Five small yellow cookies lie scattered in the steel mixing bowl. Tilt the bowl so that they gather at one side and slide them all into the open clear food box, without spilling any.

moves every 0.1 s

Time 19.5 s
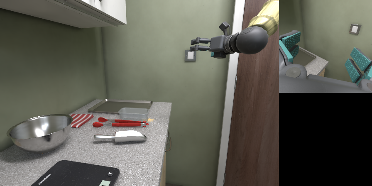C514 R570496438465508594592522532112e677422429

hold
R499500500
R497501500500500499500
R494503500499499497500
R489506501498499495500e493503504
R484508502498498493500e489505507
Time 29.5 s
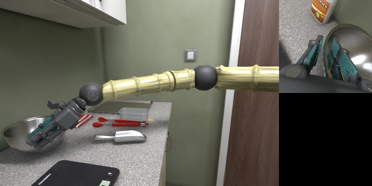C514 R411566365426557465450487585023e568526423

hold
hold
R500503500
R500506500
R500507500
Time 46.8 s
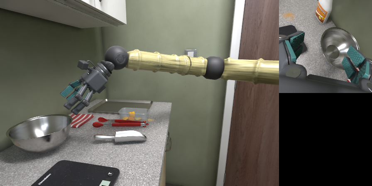C514 R436538377429562467449487585100e586518443

hold
hold
hold
hold
hold
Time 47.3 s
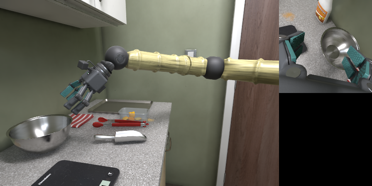C514 R436538377429562467449487585100e586518443

done
